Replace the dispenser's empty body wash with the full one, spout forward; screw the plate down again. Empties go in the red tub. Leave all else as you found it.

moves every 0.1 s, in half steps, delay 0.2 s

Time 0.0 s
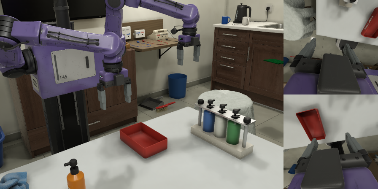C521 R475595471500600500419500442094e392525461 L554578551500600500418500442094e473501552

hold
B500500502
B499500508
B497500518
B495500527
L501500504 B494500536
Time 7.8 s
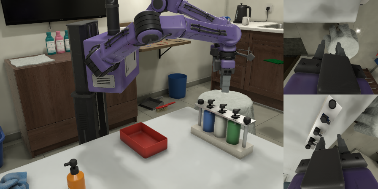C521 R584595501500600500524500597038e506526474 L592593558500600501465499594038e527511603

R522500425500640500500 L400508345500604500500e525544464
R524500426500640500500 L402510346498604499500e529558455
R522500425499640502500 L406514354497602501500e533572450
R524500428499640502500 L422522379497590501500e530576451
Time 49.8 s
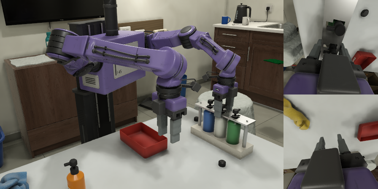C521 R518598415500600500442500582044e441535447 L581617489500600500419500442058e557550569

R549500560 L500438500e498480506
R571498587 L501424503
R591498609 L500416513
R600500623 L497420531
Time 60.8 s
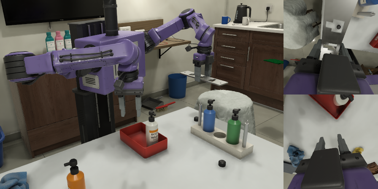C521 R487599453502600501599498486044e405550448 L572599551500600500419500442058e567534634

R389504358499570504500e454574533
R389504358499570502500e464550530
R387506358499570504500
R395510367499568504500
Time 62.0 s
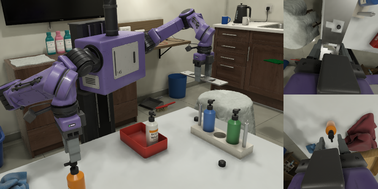C521 R450605405501600501550500414044e390577457 L572599551500600500419500442058e567534634

hold
R498512499500504500500
R498528499499506502500
R498546499
R500558500499504502500
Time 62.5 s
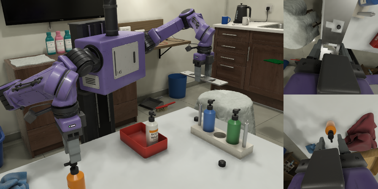C521 R450606404500600500550500413044e390577457 L572599551500600500419500442058e567534634

R500558500500504500500
R500550500
R500532500
hold
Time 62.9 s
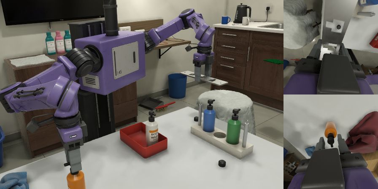C521 R450615404499600500547500412044e389581459 L572599551500600500419500442058e567534634

R500504500
R499500502498500499460
R499500502498500499460
R498500499500500500467
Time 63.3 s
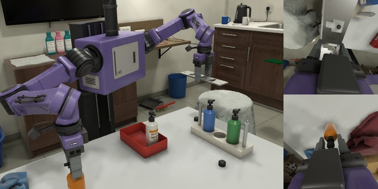C521 R450618404500600500547500412044e389582459 L572599551500600500419500442058e567534634

R498500499
hold
hold
R500480500500488500500
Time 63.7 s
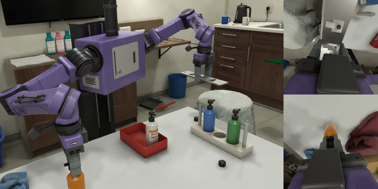C521 R450618404500600500547500412023e389582459 L572599551500600500419500442058e567534634

R503460503500474500500
R521430514500450500500
R546416531500430500500
R585426554500412500500
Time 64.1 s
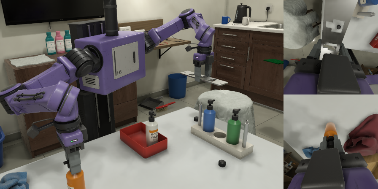C521 R450615404500600500554500416023e389581459 L572599550500600500419500442058e567534634

R618452574500404500500
R640476588500400500500
R650488596500400500500
R654492599500400500500
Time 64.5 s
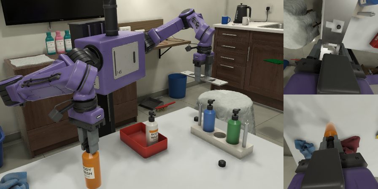C521 R467604415499600500590500457023e395569452 L572599551500600500419500442058e567534633

R653494601500402500500
R655494602501402498500
R657496603501402498500
R657496603501400498500
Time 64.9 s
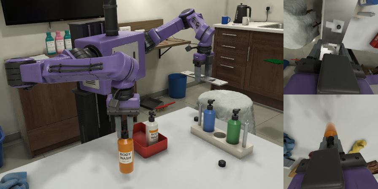C521 R489603429499600499600501505023e405554447 L572599551500600500419500442058e567534633

R657496603501400498500
R657494603501400498500
R657494601501400498500
R657494601501400498500
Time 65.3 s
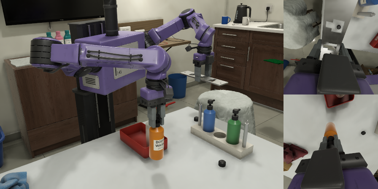C521 R514602445499600499581501558023e428540445 L572599551500600500419500442058e567534633

R657494601501400498500
R657494601501400498500
R657494601501400498500
R657496601501400498500
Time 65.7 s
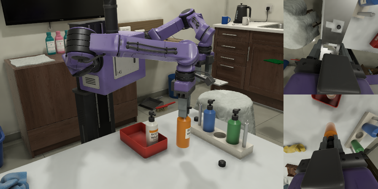C521 R539602461499600500537501593023e454534451 L572599551500600500419500442058e567534633

R655500602501402498500
R644510596501404498500
R626520587501412496500
R589532561501428496500
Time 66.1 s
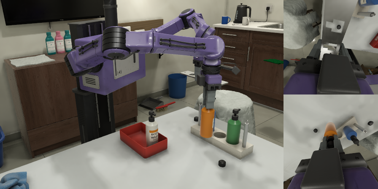C521 R567602480498600500475500597023e485538470 L572599551500600500419500442058e567534633

R551536535499448497500
R521528512499470497500
hold
R503504499
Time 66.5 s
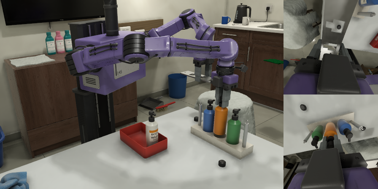C521 R579607488499600500445500584023e495545480 L572599551500600500419500442058e567534634

hold
hold
hold
R498500499
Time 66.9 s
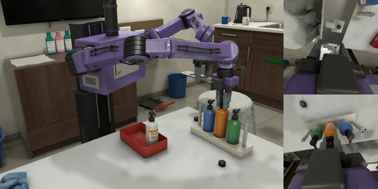C521 R579608488500600500442500582023e496546481 L572599551500600500419500442058e567534634

R497502501500502500500
R497506501
R497508501
R497512501
R497512501
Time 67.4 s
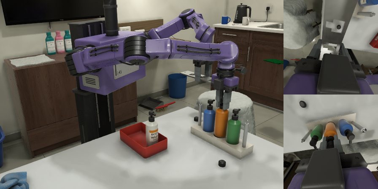C521 R579609488500600500443500582023e496546481 L572599551500600500419500442058e567534634

R497512501
R498512499
R498512499
R498516499
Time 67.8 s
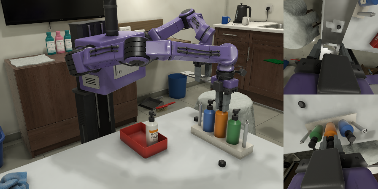C521 R579611488500600500443500582023e496547481 L572599551500600500419500442058e567534634

R500522500
R500526500
R500530500
R501532498
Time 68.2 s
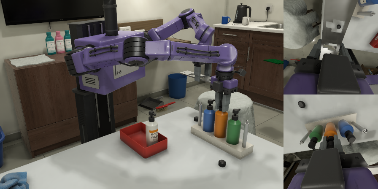C521 R579611488500600500443501582023e496547480 L572599551500600500419500442058e567534634

R501532498
R501530498
R500530500
R500530500
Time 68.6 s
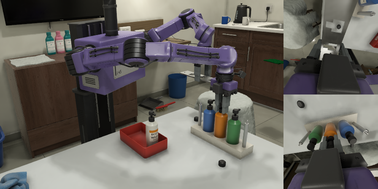C521 R579614488500600500443501582023e496549480 L572599551500600500419500442058e567534634

hold
hold
hold
R499524497
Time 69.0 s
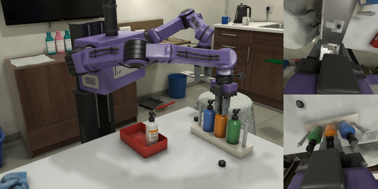C521 R579615488501600499443501582023e496549480 L572599551500600500419500442058e567534634

R499526497
hold
R500526500
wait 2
R500518500
R500510500
R500502500
R498494499
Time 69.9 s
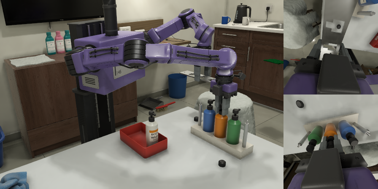C521 R579615488501600500443501582023e496549480 L572599551500600500419500442058e567534634

hold
hold
hold
hold
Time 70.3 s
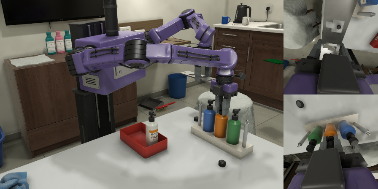C521 R579615488500600500443500582023e496549480 L572599551500600500419500442058e567534634

R498498499500500500521
hold
R497500501
hold
R499500502
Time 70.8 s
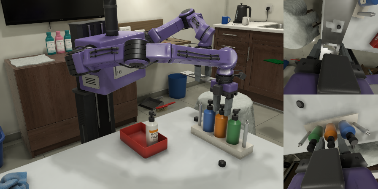C521 R579614488500600500443500582044e496549480 L572599551500600500419500442058e567534634

R500484500499494502500
R500464500500488500500 L499500497
R498438499500480500500 L501498485
R494422494500474500500 L504498465
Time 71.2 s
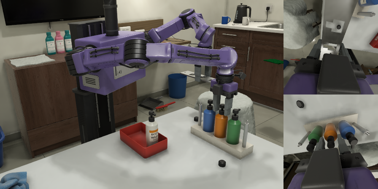C521 R579614488500600500442500581044e496549480 L572599551500600500419500442058e567534634

R475428470500466500500 L510498429
R453444441500460500503 L514498395
R426468410502454501500 L517498364e507494367
R407486386502450501500 L517498345e500504351
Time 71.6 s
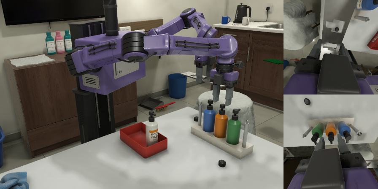C521 R576601485500600499428501569044e492541477 L574599542500600501419500442058e568532624

R395496373502448501500 L519498339e492516344
R391500372499448502503 L520498337
R391502372499448502500 L519498339
R391502372499448502500 L518500343
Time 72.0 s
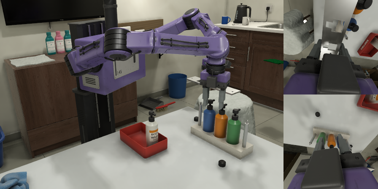C521 R563599468501600500413500549047e481538465 L577599520499600501419500442058e568532605

R390502369499446502500 L514510365
R390504369499446502500 L510520393
R390504369499446502500 L506530434
R391502370499448502500 L505534468
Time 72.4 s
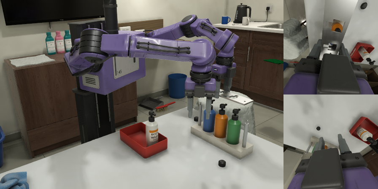C521 R543600444501600500402501518047e459536452 L580600493499600501419500442058e558541574

R394500375499450502500 L504526489e499524491
R402502382499454502500 L503514499e504512501
R421502406499462502500 L500504500498502499500
R444502431500474500500
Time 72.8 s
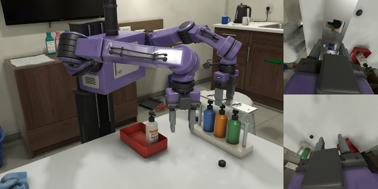C521 R528600426501600500400500492047e448537448 L581605489500600500419500442058e556545569

R467500463500484500500
R485500484 L501498503500500500500
hold
hold
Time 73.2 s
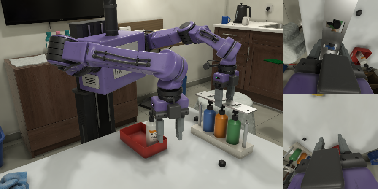C521 R518600415501600500403501477047e440539446 L581605489500600500418500443058e557545570

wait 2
L498500499
L498504499500498500500
L499508497
L501510498
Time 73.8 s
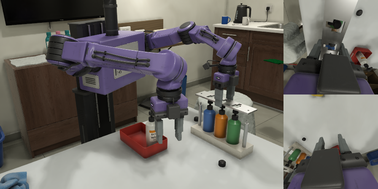C521 R518600415500600500403500476047e440539446 L581605489500600500418500442058e557545570

L500512500
L500512500
L499512502
L499512502
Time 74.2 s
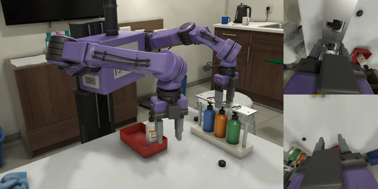C521 R518600415500600500403500477047e440539446 L581607489500600500419500442058e557546569

L499512502
L500512500
L500512500
L500512500
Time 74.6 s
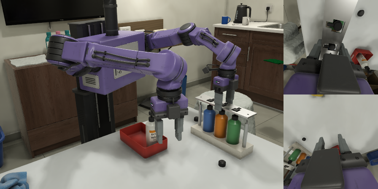C521 R518600415500600500403500477047e440539446 L581609489500600500419500442058e557547569

L500512500
L499512502
L499512502
L500512500
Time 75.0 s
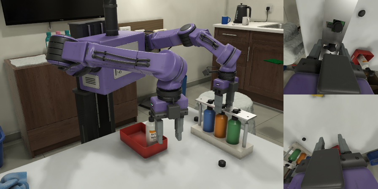C521 R518600415500600500403500477047e440539446 L581612489500600500419500442058e557548569

L500512500
L498514499
L499514502
L499514502
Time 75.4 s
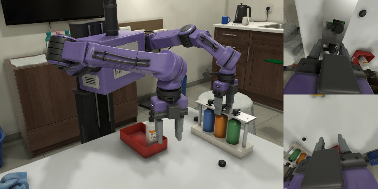C521 R518600415500600500403500477047e440539446 L581614489500600500419500442058e557549569

L500512500
L500510500
L500506500
hold
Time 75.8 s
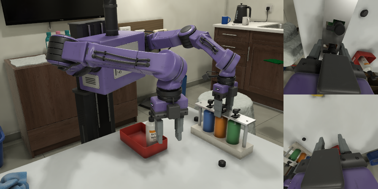C521 R518600415500600500403500477047e440539446 L581616489500600500419500442058e557550569

hold
L500504500500500500518
hold
hold
hold
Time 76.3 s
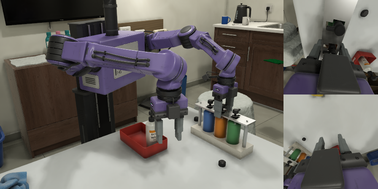C521 R518600415500600500403500477047e440539446 L581617489500600500419500442066e557550569

L500496500
L500484500
R500500500 L500468500
L500438500e496476505
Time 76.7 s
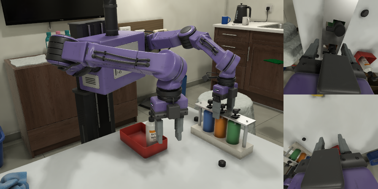C521 R518600415500600500403500477047e440539446 L581617489500600500419500442076e557550568

L499416502e495470507
L499418502
L499434502
L500462500500500500500
